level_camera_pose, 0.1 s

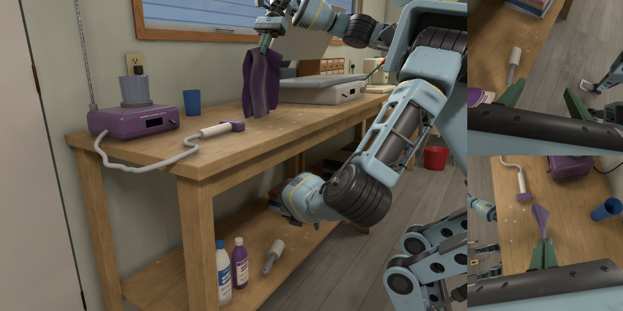R 102 -35 1191, -38 86 -34, -77 -10 62, 2. L 215 534 959, 28 77 57, 89 1 -46, 78. Camera 1064, -1 28 96, 100 4 0
R525491548462586466423490562002 L554633490528577557589501454078

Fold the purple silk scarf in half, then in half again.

R532488544465586463422495563003
